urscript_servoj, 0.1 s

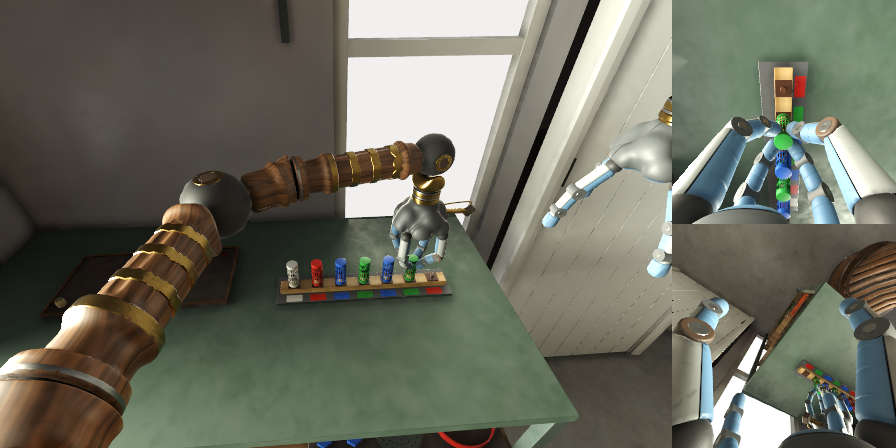R joints 70 105 -75 100 108 -101 -56, 628 -441 311, 0 0 -100, 0 100 0, 195, tips 0 -110 179, 109 0 179, 0 109 179, -109 0 179. L joints 6 88 -87 73 88 -92 122, 730 -125 96, 0 0 -100, -58 -82 0, 19, tips 0 19 178, 20 0 178, 0 -20 178, -19 0 178. Torso joints 251. Base. Camera 124 5 659, 79 8 -61, 10 -99 0
servoj([1.2198, 1.8362, -1.3166, 1.7464, 1.8796, -1.7637, -0.9797]) # right
rq_move(0) # right
set_thumb([0.000, -0.110, 0.179]) # right
set_index([0.109, 0.000, 0.179]) # right
set_middle([0.000, 0.109, 0.179]) # right
set_ring([-0.109, 0.000, 0.179]) # right
servoj([0.0979, 1.5438, -1.5217, 1.2798, 1.5294, -1.6076, 2.1370]) # left
rq_move(230) # left
set_thumb([0.000, 0.019, 0.178]) # left
set_index([0.020, 0.000, 0.178]) # left
set_middle([0.000, -0.020, 0.178]) # left
set_ring([-0.019, 0.000, 0.178]) # left
set_torso([0.251])
set_base([0.000, 0.000, 0.0000])

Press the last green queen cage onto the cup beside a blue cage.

servoj([1.2211, 1.8366, -1.3155, 1.7490, 1.8804, -1.7636, -0.9782]) # right
servoj([0.1015, 1.5451, -1.5217, 1.2891, 1.5277, -1.6080, 2.1426]) # left
rq_move(249) # left
set_thumb([0.000, -0.001, 0.166]) # left
set_index([-0.008, 0.000, 0.160]) # left
set_middle([0.000, 0.009, 0.160]) # left
set_ring([0.008, 0.000, 0.160]) # left
set_base([0.000, 0.000, -0.0002])
